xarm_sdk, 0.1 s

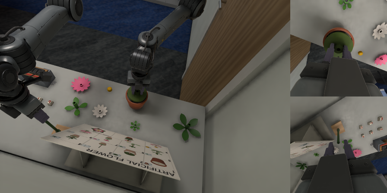R 442 -329 232, 0 0 -100, -55 -84 0, 34. L 270 18 121, 0 0 -100, -5 -100 0, 30. Base. Camera 671 -39 731, -52 13 -85, 7 99 11
right.set_servo_cartesian([441.7, -328.8, 231.7, 179.9, -0.1, -33.1])
right.set_gripper_position(309)
left.set_servo_cartesian([269.9, 17.8, 121.4, -179.8, 0.1, -3.1])
left.set_gripper_position(270)
base.move(0.0, 0.0, 0.0)

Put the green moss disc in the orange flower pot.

right.set_servo_cartesian([441.7, -328.8, 207.7, 179.9, -0.1, -33.1])
left.set_servo_cartesian([269.1, 17.2, 112.4, -179.8, 0.1, -3.1])
left.set_gripper_position(0)
base.move(-0.2, -0.1, 0.0)
